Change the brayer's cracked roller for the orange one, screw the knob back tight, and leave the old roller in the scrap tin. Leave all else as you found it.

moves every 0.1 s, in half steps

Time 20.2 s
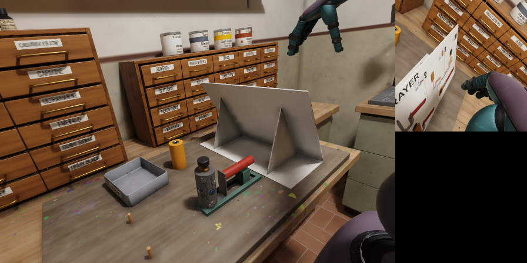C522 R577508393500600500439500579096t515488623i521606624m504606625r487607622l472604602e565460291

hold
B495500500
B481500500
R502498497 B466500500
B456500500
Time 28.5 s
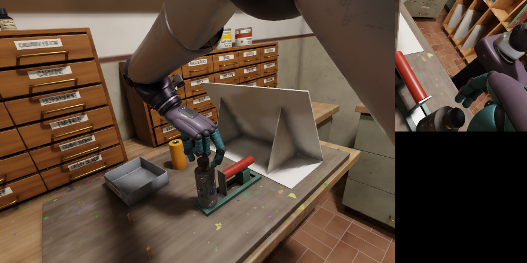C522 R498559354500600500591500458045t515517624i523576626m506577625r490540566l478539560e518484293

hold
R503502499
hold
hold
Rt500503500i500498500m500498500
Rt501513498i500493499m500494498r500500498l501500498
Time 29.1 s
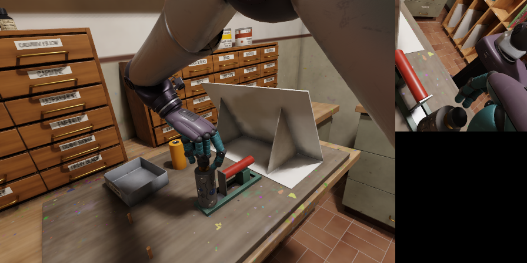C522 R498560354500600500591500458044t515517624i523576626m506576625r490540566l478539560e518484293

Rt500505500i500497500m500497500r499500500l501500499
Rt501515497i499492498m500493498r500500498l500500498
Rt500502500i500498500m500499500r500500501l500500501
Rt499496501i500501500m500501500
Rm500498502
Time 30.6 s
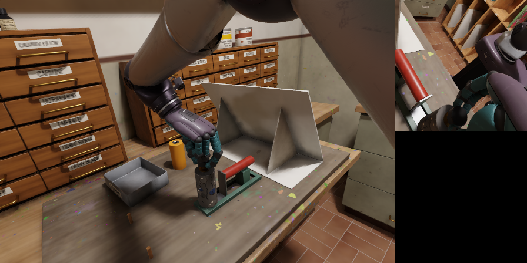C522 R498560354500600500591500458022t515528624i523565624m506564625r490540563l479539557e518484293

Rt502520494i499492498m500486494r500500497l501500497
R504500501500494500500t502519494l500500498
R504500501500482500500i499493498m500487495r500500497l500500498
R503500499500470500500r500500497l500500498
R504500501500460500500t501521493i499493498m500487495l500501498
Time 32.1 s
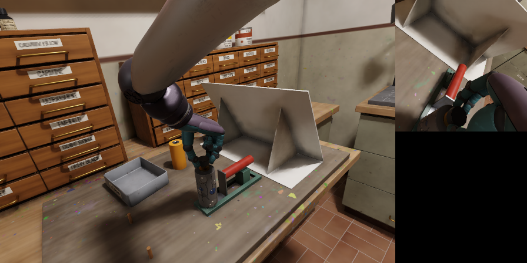C522 R498560355500600499573500568021t515527624i523564624m506562625r490543556l478542551e535470280

R501500498502354501500t495528489i499490497
R501500498502354501500
R502500497502360501500t501528490m499482492
R503500495502370501500
R503500495500382500500t503527490
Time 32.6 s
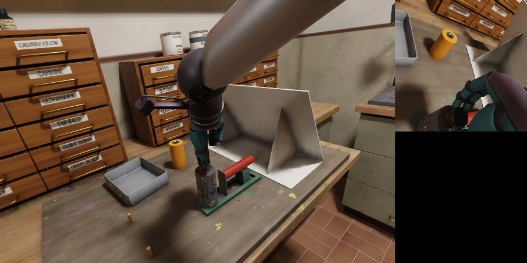C522 R498560355501600500488500599021t511528623i524563624m506564625r490543556l478542551e559462279

R504500498499398502500
R504500498501416503500t504528490
R503500499501428503500e532498514
R503500499501436503500
R503500502500438500500t505528490
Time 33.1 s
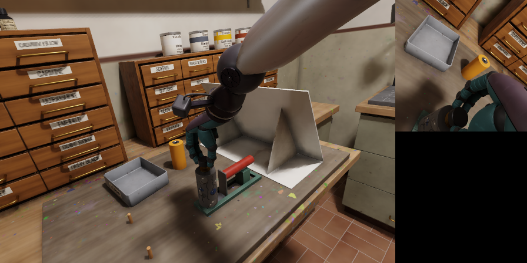C522 R498560354501600500438500578021t512528623i524563624m506564625r490543556l478542551e569461281

R502502501499438502500e511500527
R502502501499436502500
R502502501497436501500
R500500500496432502500e505504544
R500500500496420502500
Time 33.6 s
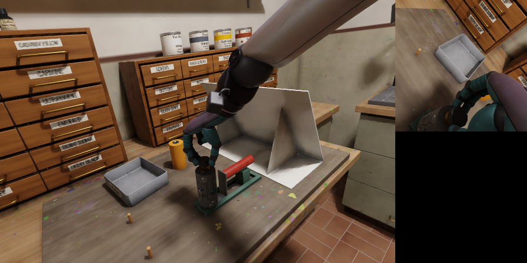C522 R498560354502600501411501545021t514528624i524564624m506564625r490543556l478542551e570461286

R500500500496402502500
R500500500496384502500
R500500500496370502500
R501500498496360502500
R501500498496356502500
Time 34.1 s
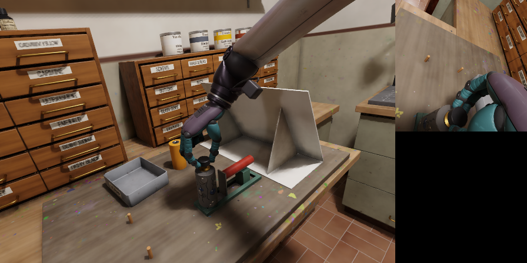C522 R498560355501600502406502467021t514528624i524564624m506563625r490543556l478542551e568464302

R503500499494354501500t503528490
R503500499494354501500
R503500499496354499500
R504502498496354499500
R503502499497356498500
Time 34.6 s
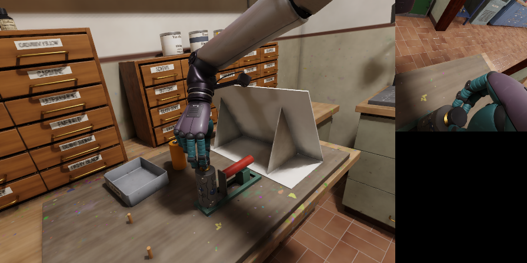C522 R498560355499600502465502406021t515527624i524564624m506563625r490543556l478542551e560474322

R503502499497362498500
R503502499497382498500t501516495i499495498m500490496
R503500499497412498500t500502500i500499500m500499500
R503500499498444496500t500498500i500502500m500502500
Rt499496500i500504500m500504500
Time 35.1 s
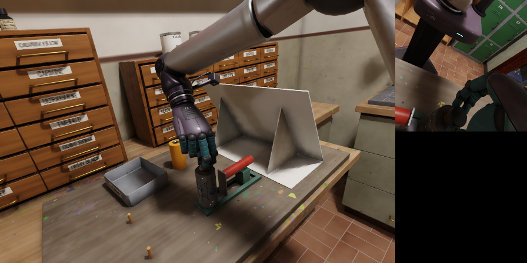C522 R498560354499600501540501408025t516525624i524566624m506564625r490543556l478542551e552482329

Rt499492500i500509501m500511500r500499502l500499501
R503500499i500510501m500511500r500498504l500498504
Rt499496500i500504501m500507500r500499503l501497504
Rt499500500m500501500r500499506l501499505
Rt500501500i499499500
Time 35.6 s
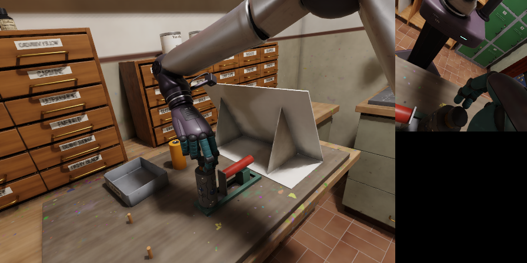C522 R498560355500600500542500409040t515519624i524573626m506574625r490541562l478539556e551482330

R503498499500512500500r500499505l500500503
R503498499499538502500
R503496499500572500500r500500502l500500502
R503496499500608500500r500500501
R503498499500632500500l501500501
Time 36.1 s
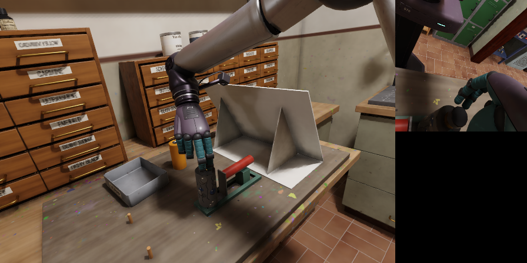C522 R498560355501600500514500401040t515519624i523574625m506574625r490540566l478539559e554480329

R503498499499648502500
R503498499499654502500
R503496499499656502500
R503498499501658503500
R504498501502658501500
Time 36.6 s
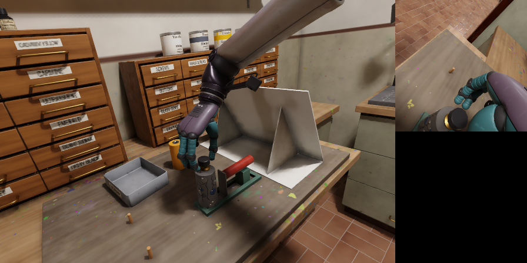C522 R498560354501600500424500435040t515519624i523574625m506574625r490540566l479539559e566469314

R504498501502656501500
R506498502502654501500
R504498501502644501500
R504498501501620503500
R503498499503596502500
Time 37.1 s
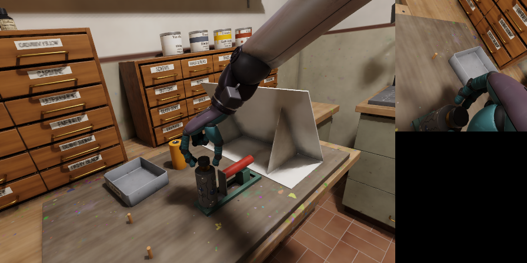C522 R498560354501600499404502527040t515519624i523574625m506574625r490540566l479539559e570462292

R503498499503578502500e499494444
R501496498502570501500
R499496497502566501500
R501496498502564501500
R500498500502564501500e488498475
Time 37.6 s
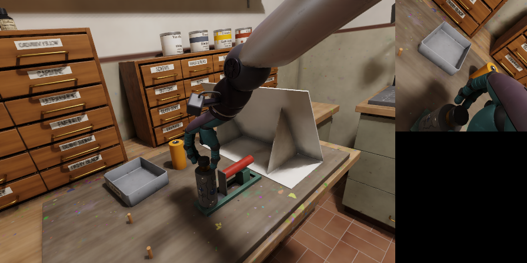C522 R498560354501600499431501572040t515519624i523574625m506574625r490540566l479539559e570461283

R500498500502564501500
R500498500502564501500
R500498500502576501500e466502482
R501496503502590501500
R501496503503604499500
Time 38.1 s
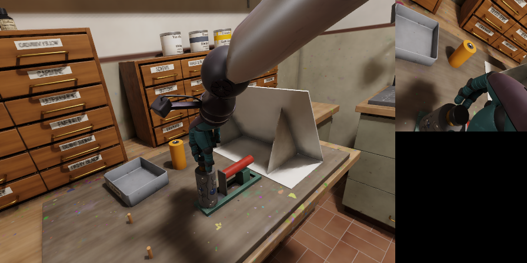C522 R498560354500600499466501594040t515519624i523574625m506574625r490540566l479539559e566461280

R501496503503620499500
R501496503503636499500
R502496501503648499500
R501498498501654498500
R501500496501656498500
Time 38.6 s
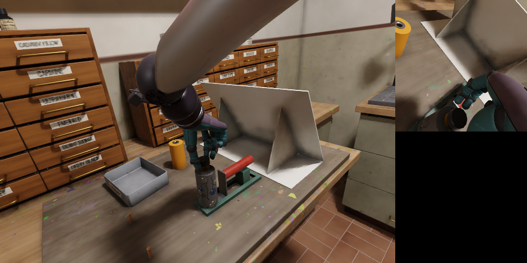C522 R498559355499600500561500580040t515519624i523574625m506574625r490540566l479539559e546466279

R502502494498656499500
R502502494498656499500
R502502497497656501500t500504500i500495500m500495500
R501502496497646501500t500505500
R501502498497632501500i500495500m500495500
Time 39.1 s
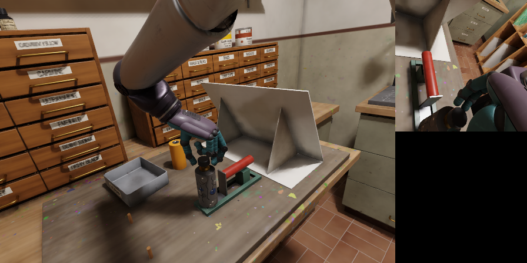C522 R498560355500600502599500490032t515523624i523569625m506570625r490540566l479539559e523478287

R499502497496596502500t500504500i500495500m500495500
R501502498t500503500i500495500m500495500
R501502498496526502500t500504500i500495500m500495500
Rt500504500i500499500m500499500
Rt500505499i500497499m500498499
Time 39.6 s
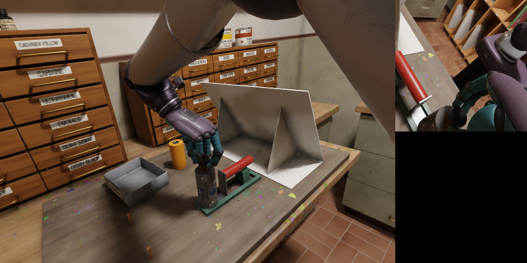C522 R498560355500600501591500458025t515526625i524565626m506565626r490540566l479539559e518483293

Rt501511497i499494498m500495497r500500497l500500498
R503500499499498502500t502516495i499491497m500491496
R503500499499484502500r500500497l501500497
R503498499500464500500t502516496i499490498r500500497
R503498499500426500500t501516496r500500497l501501498
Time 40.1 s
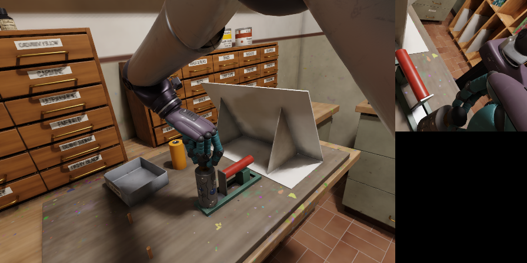C522 R498560355500600500594500467022t516527624i524564626m507564625r490540562l479539556e519483293

R503500499500390500500r500500497l500500498
R503500499500364500500
R503500499500350500500i498491497m499492498r500501497l500500498
R503500499500346500500
R501500498501344498500
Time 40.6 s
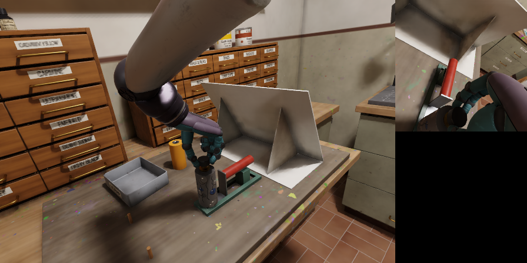C522 R498560355499600500590501545022t515527624i524564625m506563625r490541558l479540553e531472282

R501500498501342498500m500493497r499501498l500501498
R499500497500342500500
R501500496500344500500
R501500496502348501500r500502499l500501499
R501500496502368501500
